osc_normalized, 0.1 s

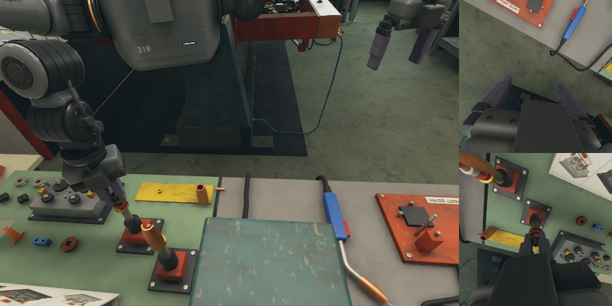R 491 -151 1039, 0 0 -100, 25 -97 0, 16. L 375 520 1210, 0 0 -100, 0 -100 0, 94. Base. Camera 840 70 1451, -72 8 -69, 17 98 -6

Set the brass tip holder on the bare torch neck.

[0.000, 0.000, 0.000, 0.000, 0.000, -0.004, 0.33, 0.000, 0.000, 0.000, 0.000, 0.000, 0.000, -1.00, 0.000, 0.000, 0.000]
